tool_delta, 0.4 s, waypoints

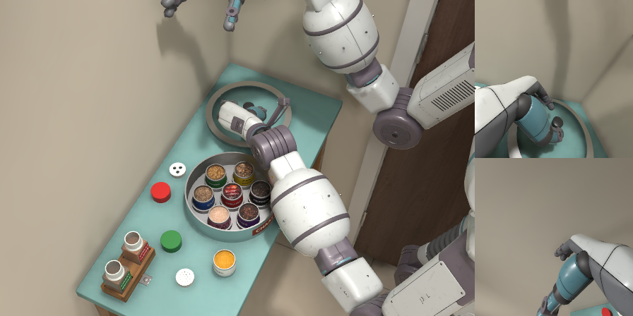R -73 780 901, -52 9 -85, -84 12 53, 119, tips 21 -14 152, 30 130 154, 6 130 155. L 23 1188 1009, 23 61 76, 96 0 -29, 29, tips 21 -24 153, 22 -93 155, 8 -54 93. Camera 1248, 0 81 58, 100 0 0

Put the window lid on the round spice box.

R500500500 L494501526500500500497t501496499i501505499m500500500
